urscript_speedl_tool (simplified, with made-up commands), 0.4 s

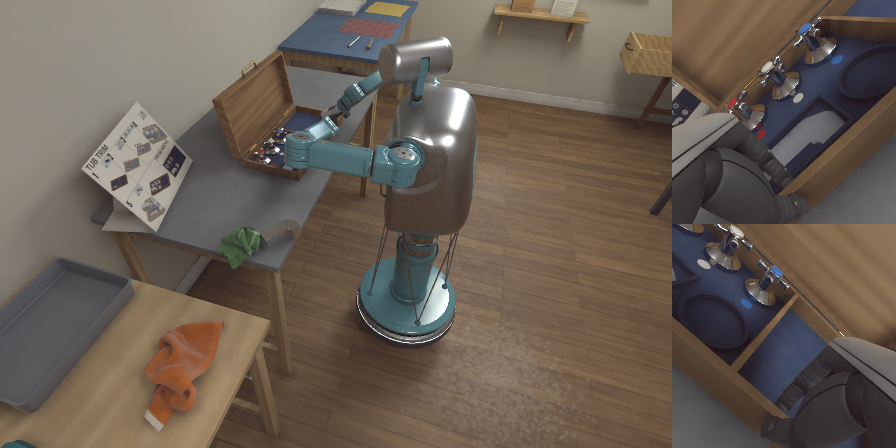R -20 969 1590, -1 100 0, -93 -1 37, 0, tips 15 36 125, 16 57 126, 7 45 63. L -113 969 1347, 0 100 0, 93 0 -38, 0, tips 16 -36 124, 16 -56 126, 7 -45 63. Base. Camera 1824, 1 69 72, 100 -1 0

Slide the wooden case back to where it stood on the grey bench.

right: speedl(in_tool([0.000, 0.000, 0.000, 0.00, 0.00, 0.00]), a=5)
right: rq_move(235)
right: set_thumb([0.000, -0.022, 0.001])
right: set_index([-0.002, 0.018, 0.000])
right: set_middle([0.000, 0.001, 0.004])
left: speedl(in_tool([0.000, 0.000, 0.000, 0.00, 0.00, 0.00]), a=5)
left: rq_move(235)
left: set_thumb([0.000, 0.016, 0.001])
left: set_index([-0.003, -0.017, -0.001])
left: set_middle([0.000, 0.000, 0.004])
set_base([0.000, 0.000, 0.000])
